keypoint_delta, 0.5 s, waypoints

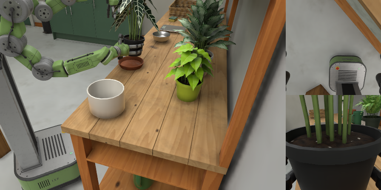R -55 482 1215, 52 10 85, 85 2 -53, 113, tips 18 -65 147, 18 65 147, -18 59 147, -18 -59 147. L -196 416 1545, 0 100 0, 46 0 -89, 126, tips 18 74 147, 18 -74 147, -18 -74 147, -18 74 147. Camera 610, 1 57 82, 100 -2 0

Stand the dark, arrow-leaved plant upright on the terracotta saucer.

R487524479509487492487481512t500529502i500455500m500456496r500544497 L500500500500500500500500500
